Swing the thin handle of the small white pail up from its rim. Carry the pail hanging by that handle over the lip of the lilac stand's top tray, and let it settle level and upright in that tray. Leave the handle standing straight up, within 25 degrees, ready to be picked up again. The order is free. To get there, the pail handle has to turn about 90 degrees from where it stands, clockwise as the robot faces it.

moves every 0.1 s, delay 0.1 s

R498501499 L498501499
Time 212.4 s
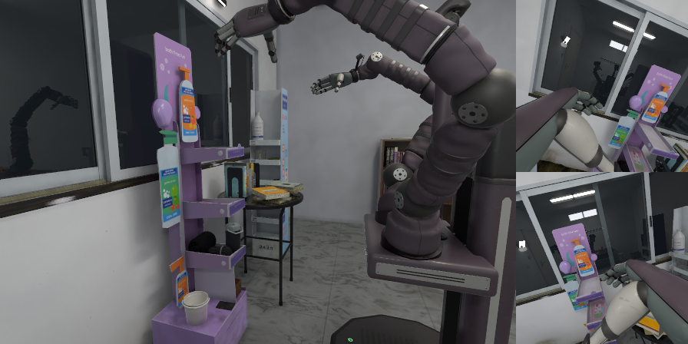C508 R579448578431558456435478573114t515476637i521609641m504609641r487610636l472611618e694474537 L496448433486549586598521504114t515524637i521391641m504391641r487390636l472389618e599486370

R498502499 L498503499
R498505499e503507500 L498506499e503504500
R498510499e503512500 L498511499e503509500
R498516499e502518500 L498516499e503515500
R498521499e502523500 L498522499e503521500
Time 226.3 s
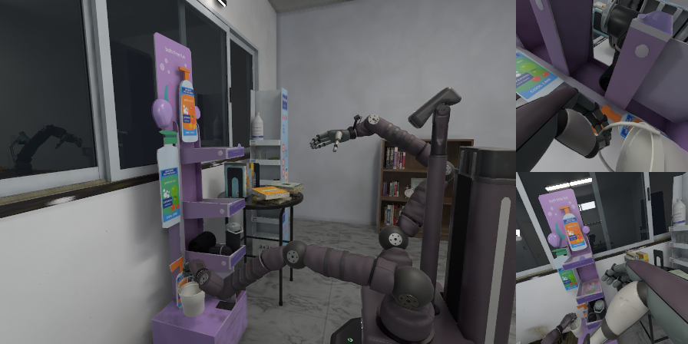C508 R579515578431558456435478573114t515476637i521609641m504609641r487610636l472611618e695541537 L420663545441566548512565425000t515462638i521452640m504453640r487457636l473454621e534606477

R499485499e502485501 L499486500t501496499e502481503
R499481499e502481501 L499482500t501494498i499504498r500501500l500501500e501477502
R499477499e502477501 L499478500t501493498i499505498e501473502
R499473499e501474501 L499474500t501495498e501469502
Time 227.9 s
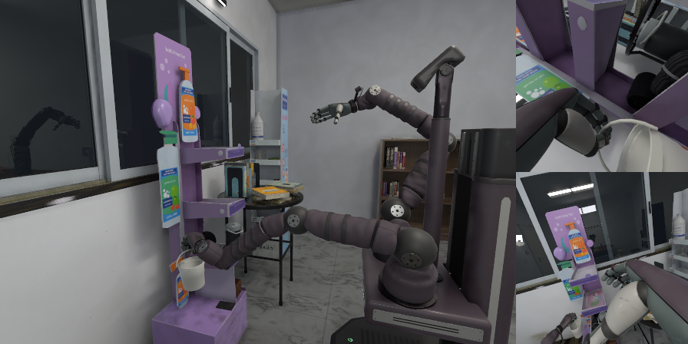C508 R579482578431558456435478573114t515476637i521609641m504609641r487610636l472611618e694509537 L420630544441566548512565425000t514461638i521453641m504455640r487458636l473455621e534574477

R499474499e502474501 L499476500e501470502
R499473499e502474501 L499474500e501469502
R499473500e502474501 L499474500e501469502
R498473499e502474501 L499474500e502469502
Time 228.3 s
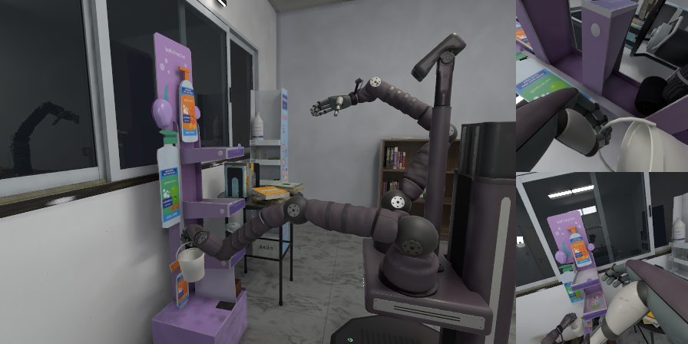C508 R579474578431558456435478573114t515476637i521609641m504609641r487610636l472611618e694500537 L421622545441566548512565425000t514460638i521453641m504455640r487458636l473455621e534565477

R498474499e502474501 L499474500e501470502
R498474499e502474501 L499475500e501470502
R498472499e501474501 L498473499e502469502
R498474499e502475501 L498475499e501470502
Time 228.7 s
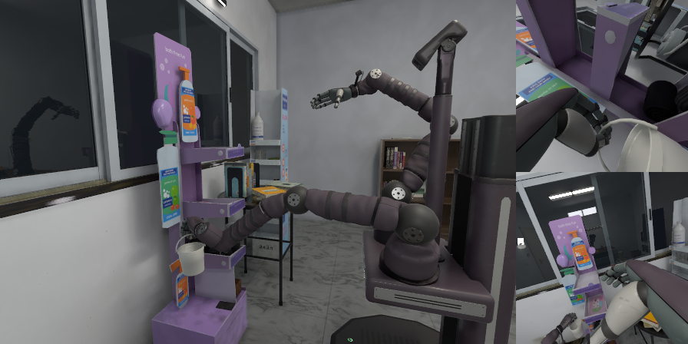C508 R579465578431558456435478573114t515476637i521609641m504609641r487610636l472611618e694491537 L421613545441566548512565425000t514460638i521453641m504455640r487458636l473455621e534556477

R498473499e501474502 L498474499e502469502
R498474499e502474501 L499475500e502469502
R499472499e502473501 L499473500e502468502
R499473499e502473501 L499474500e502469502
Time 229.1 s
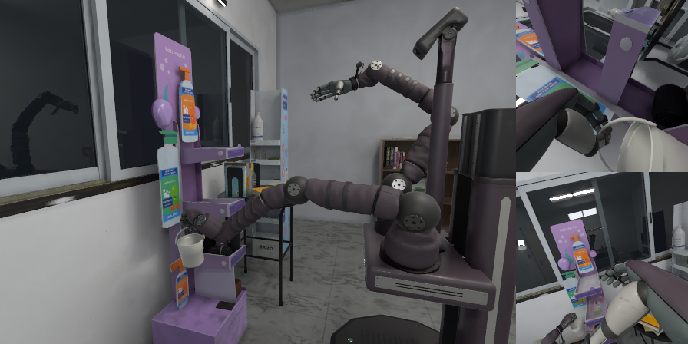C508 R579456578431558456435478573114t515476637i521609641m504609641r487610636l472611618e694483537 L420604545441566548512565425000t514460638i521453641m504455640r487458636l473455621e534547477

R499472499e502474501 L499473500e502468502
R498474499e502474501 L499475500e502470502
R498474499e502474502 L498474500e502469502
R498474499e502474501 L498474500e502469502
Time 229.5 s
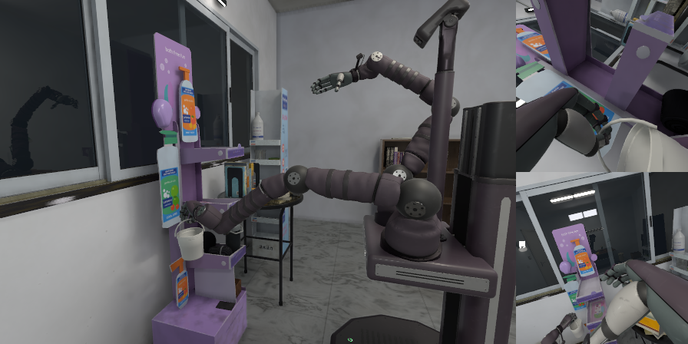C508 R579446578431558456435478573114t515476637i521609641m504609641r487610636l472611618e694473537 L421595545441566548512565425000t514460638i521453641m504455640r487458636l473455621e534538477

R498473499e502474501 L498474499e502469502
R498472499e501474501 L499474499e502468503
R498473499e502474502 L499474499e502469503
R498472499e501474502 L499473500e502468503
